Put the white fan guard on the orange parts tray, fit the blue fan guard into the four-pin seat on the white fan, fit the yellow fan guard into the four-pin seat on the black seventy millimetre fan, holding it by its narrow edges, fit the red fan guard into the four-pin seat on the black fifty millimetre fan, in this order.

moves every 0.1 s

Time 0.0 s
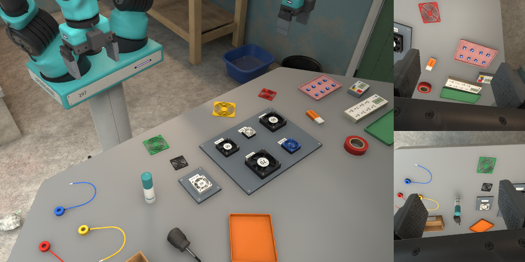C544 R442611420500600499571500571094 L576624493499600500571500571094

R500500500500500500460
R506502500499500499460
R516506501498501498460
R528512502496501497461
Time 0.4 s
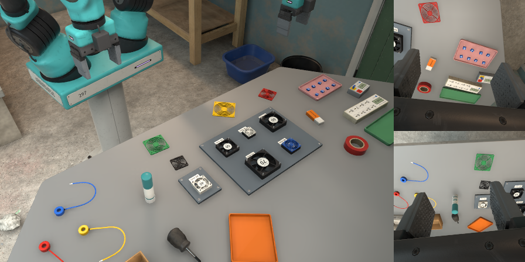C544 R447612420502600497571501570070 L576624493499600500571500571094

R539516503494502496500
R547519504494502495500
R551520504493502494500
R550520504493502494500
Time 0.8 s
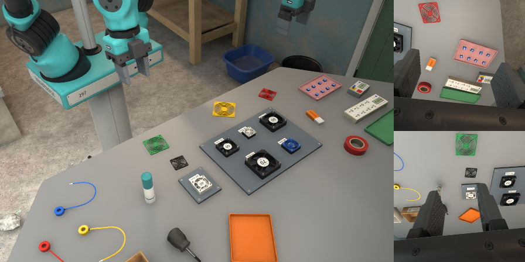C544 R467621422509599487573502568044 L576624493499600500571500571094

R551521504493502494500
R551521504493502494500
R552521504493502493500
R553521504492502493500
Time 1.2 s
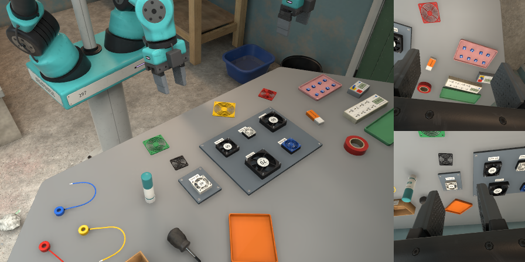C544 R487629423516596478575502566044 L576624493499600500571500571094

R551520504492502493500
R551519504493502493500
R551519503493502493500
R551520503493502494500
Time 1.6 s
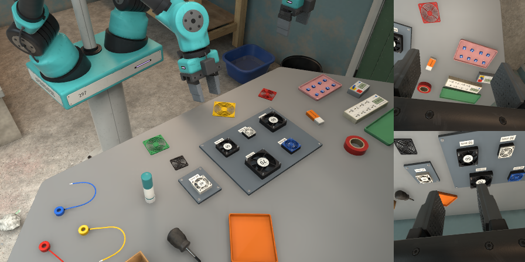C544 R509637425524591467578502563044 L576624493499600500571500571094

R551521504493502493500
R550521504493502493500
R548521504494502493500
R542522503495501494500
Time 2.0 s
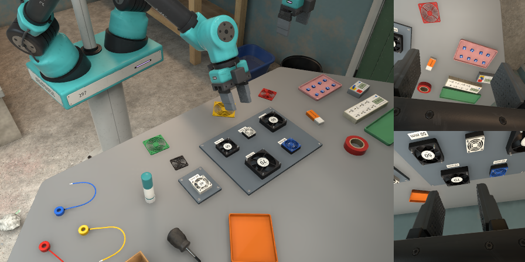C544 R533648427531585457580501560044 L576624493499600500571500571094

R531523502496501495500
R520524501497501497500
R509524499
R503522499499500499500
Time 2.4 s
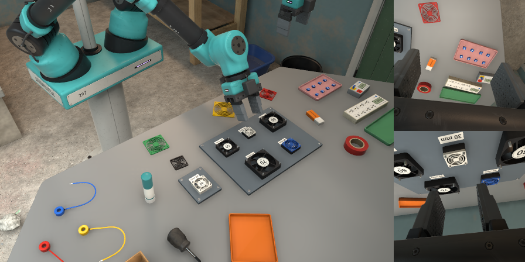C544 R540658427533582454581500559044 L576624493499600500571500571094

R501519500
R500513500
hold
hold
hold
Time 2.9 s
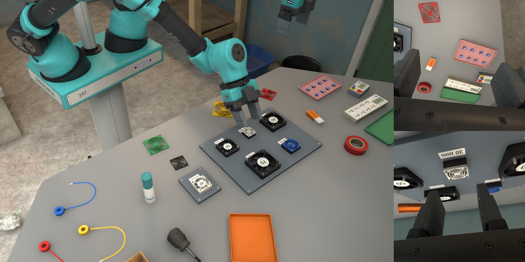C544 R541663427534582454581500559044 L576624493499600500571500571094

R500500500
R501502499
R503507497
R505513494500499500500
R505514494
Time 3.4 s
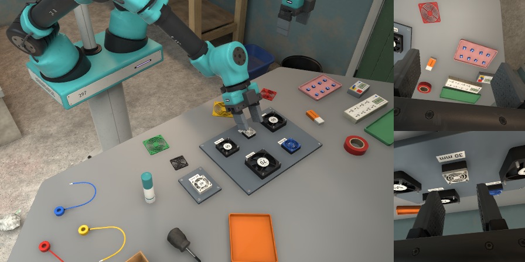C544 R542666426534582454580500560044 L576624493499600500571500571094

R504511495
R503506497
R502504499
R501502500
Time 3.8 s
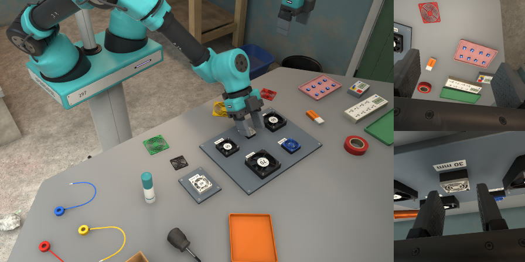C544 R543669424535582454580500560044 L576624493499600500571500571094

hold
hold
R500500500500500500479
hold
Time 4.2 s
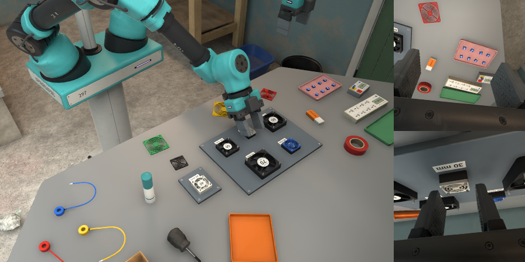C544 R543669424535582454580500560042 L576624493499600500571500571094

hold
hold
R500500500
R500499500
R500497500500500500492
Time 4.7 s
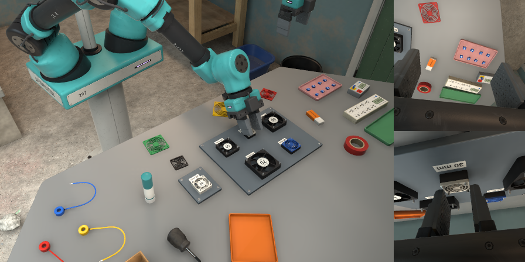C544 R543669424534582454580500560029 L576624493499600500571500571094

R500495500
R500493500
R500487499
R500478497
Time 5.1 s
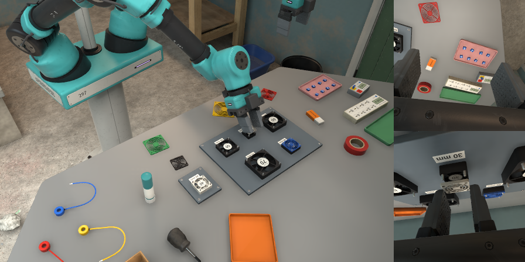C544 R543667424534582454580500560029 L576624493499600500571500571094

R498476484
R495481466
R494490453
R494495448
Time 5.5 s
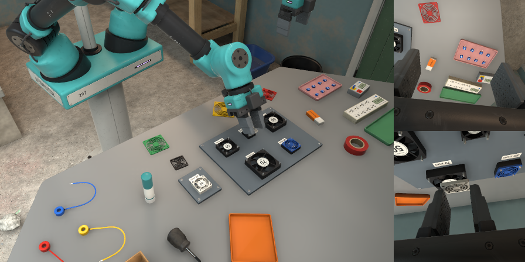C544 R542658414534582454580500560029 L576624493499600500571500571094

R493499446
R493500445
R493501445
R493500445
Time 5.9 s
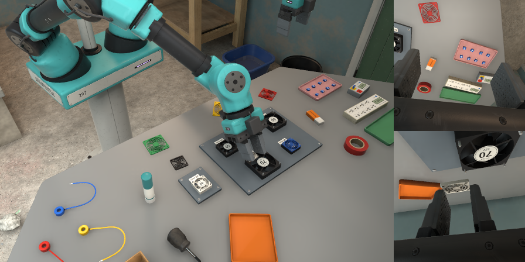C544 R538657387534582454580500560029 L576624493499600500571500571094

R493500445
R494500445
R494500448
R494501449499501500500
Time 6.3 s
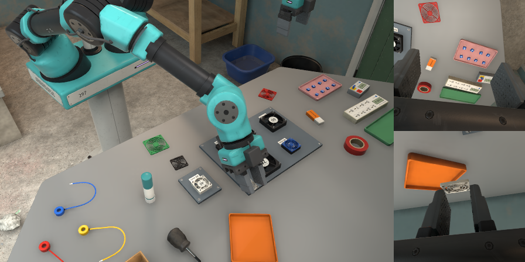C544 R535657364534582454580500560029 L576624493499600500571500571094

R495505455
R496512468
R498517481
R499518491
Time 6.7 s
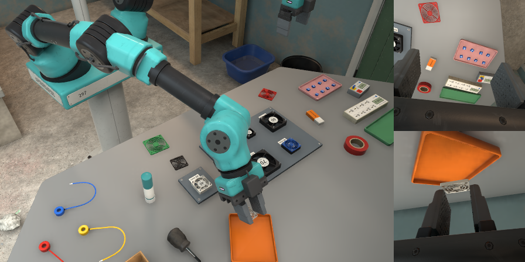C544 R533662349534582453581500559029 L576624493499600500571500571094

R501516498500500499500
R501514500
R500511501
hold
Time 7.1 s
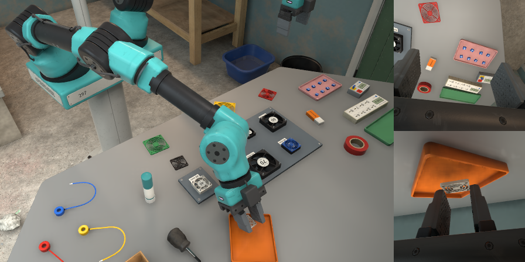C544 R533668348535582453581500559029 L576624493499600500571500571094

hold
hold
hold
R500504500 L499503490499501499460
R500508499500500501500 L498507478498501498500
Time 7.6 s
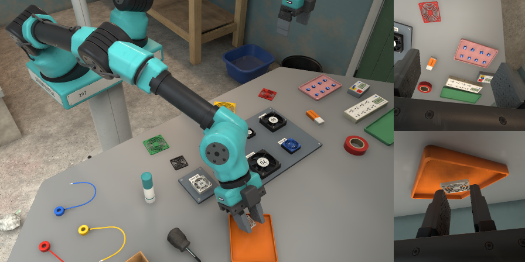C544 R533669348535581453580500559029 L576625491500600500571500570092

R500510499 L498512465497502498500
R500508500 L498515457495502497500
R500506500 L496518449495503496500
R500504500500500500510 L496517449495503495500
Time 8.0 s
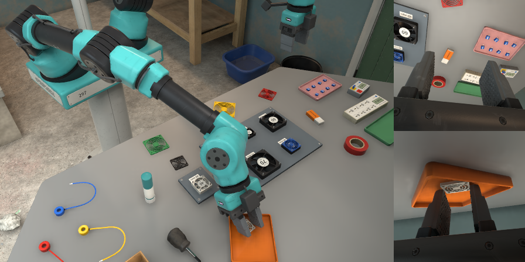C544 R533672348534582453581500559029 L574631473504600494573501568056

R500503500500500500507 L496518447494503495500
L496518447494503495500
R500497500 L496518448494503496500
R500491500 L497517448494502496500
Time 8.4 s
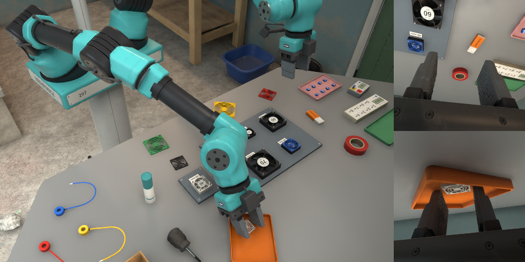C544 R533673348534582453581500559036 L573639450510598485576502564054

R498483502 L497517448495502495500
R496475503 L496518447495503495500
R495464505 L496518449495503495500
R494454507 L497519452495503495500
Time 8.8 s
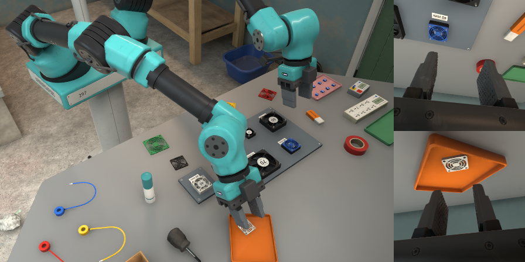C544 R531662349534582453581501559036 L571647428516596478579501561054

R493448507 L498521459495502496500
R492450508 L498522469496501497500
R487451511 L499524481498501498500
R480455515501500501500 L500523492
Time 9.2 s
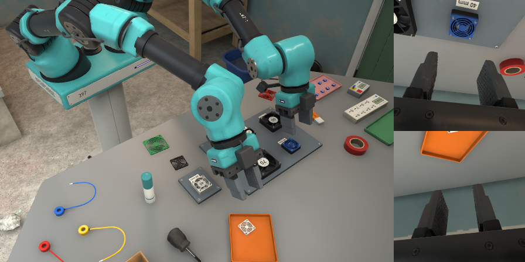C544 R527640353534582453581500559036 L570657414520594473580500559054

R470468520502499502500 L501520498499500499500
R461480524503499503500 L500517499
R456489526504499503500 L500509500
R454493528504499503500
